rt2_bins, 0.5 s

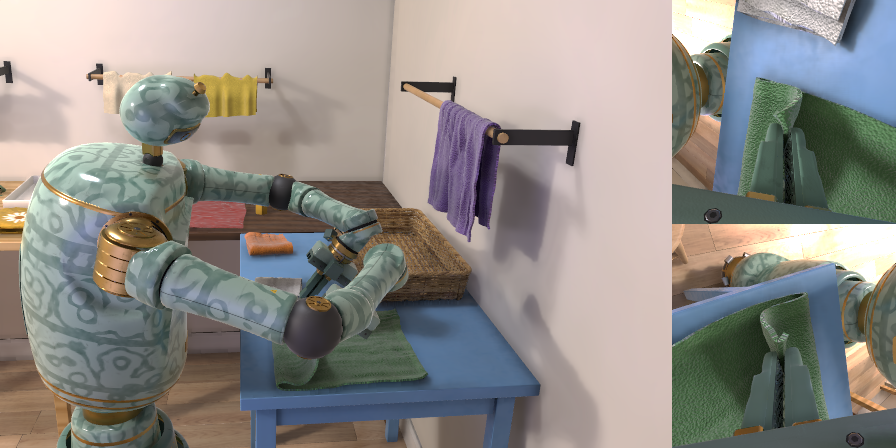R 423 -133 74, -59 1 -81, -81 0 59, 4. L 425 111 71, -59 1 -81, 81 -1 -59, 4. Base. Camera 263 -1225 715, 16 93 -33, 99 -15 4

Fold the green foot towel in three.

0 149 128 105 127 135 128 255 149 128 105 127 137 128 255 128 128 128
